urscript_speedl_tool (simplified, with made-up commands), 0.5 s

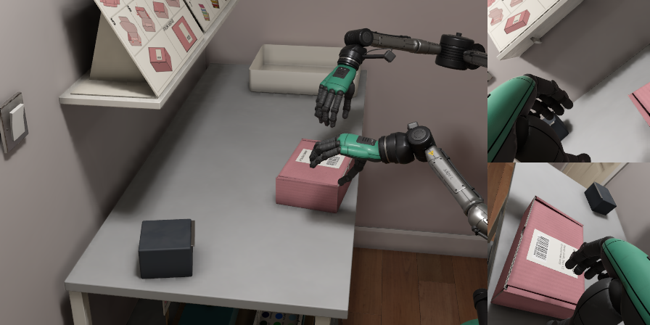R 239 760 1741, -8 99 -7, -55 -10 -83, 69, tips 15 4 124, 21 89 126, 4 89 125, -12 90 121, -27 90 109. L 181 746 1419, -55 81 19, 77 58 -27, 60, tips 15 -9 125, 21 -84 125, 4 -84 125, -13 -84 121, -28 -87 109. Base. Camera 1706, -1 45 89, 100 2 0

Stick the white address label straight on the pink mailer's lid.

right: speedl(in_tool([0.023, -0.082, -0.035, -0.07, -0.02, 0.17]), a=5)
right: rq_move(71)
right: set_thumb([0.000, 0.000, 0.000])
right: set_index([0.000, 0.000, 0.000])
right: set_middle([0.000, 0.000, 0.000])
right: set_ring([0.000, 0.000, 0.000])
right: set_little([0.000, 0.000, 0.000])
left: speedl(in_tool([-0.004, -0.004, -0.001, -0.01, 0.02, 0.01]), a=5)
left: rq_move(97)
left: set_thumb([0.000, 0.000, 0.000])
left: set_index([0.000, 0.000, 0.000])
left: set_middle([0.000, 0.000, 0.000])
left: set_ring([0.000, 0.000, 0.000])
left: set_little([0.000, 0.000, 0.000])
set_base([0.000, 0.000, 0.000])
